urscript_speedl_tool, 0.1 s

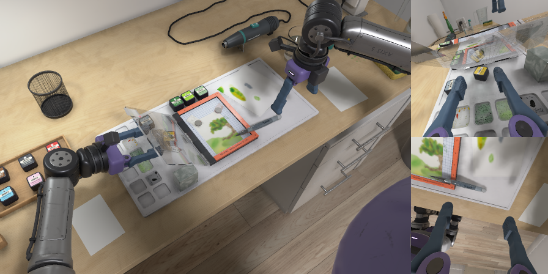R 228 606 537, 0 100 0, 83 0 56, 100. L -116 684 460, 79 27 54, 56 0 -83, 56. Camera 726, 2 82 57, 100 -3 0

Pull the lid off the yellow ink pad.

speedl(in_tool([0.000, 0.001, 0.000, 0.00, 0.00, 0.00]), a=5) # right
rq_move(0) # right
speedl(in_tool([-0.011, -0.002, 0.088, 0.00, 0.00, 0.00]), a=5) # left
rq_move(112) # left
